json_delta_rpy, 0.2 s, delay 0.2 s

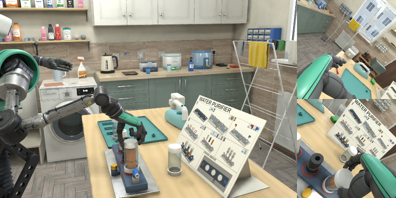R 161 -701 163, 1 0 -100, 86 -51 1, 48, tips 14 13 124, 24 76 125, 6 76 126, -10 40 60, -21 39 54. L 494 94 366, 1 -96 -27, -100 -4 8, 96, tips 15 12 123, 21 -106 124, 4 -106 125, -13 -107 122, -28 -104 102. Base. Camera -580 -1316 570, 79 56 -24, 58 -82 -2

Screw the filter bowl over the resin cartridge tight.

{"right": {"position": {"x": -0.6, "y": -0.8, "z": -0.2}, "rotation": {"roll": 0.1, "pitch": -0.2, "yaw": -22.3}, "grip": 0.35, "index": {"index_x": -0.1, "index_y": -1.0, "index_z": 0.1}}}
